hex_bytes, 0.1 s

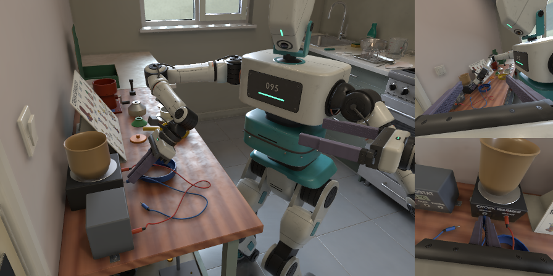R -234 564 764, -66 71 -24, -34 0 94, 8. L 250 296 581, -77 7 64, 64 9 76, 128. Base. Camera 616, 1 48 88, 100 -1 0

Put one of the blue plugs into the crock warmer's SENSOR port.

82C80C82E7EB81A80BFF88008008008008008000007FC802801
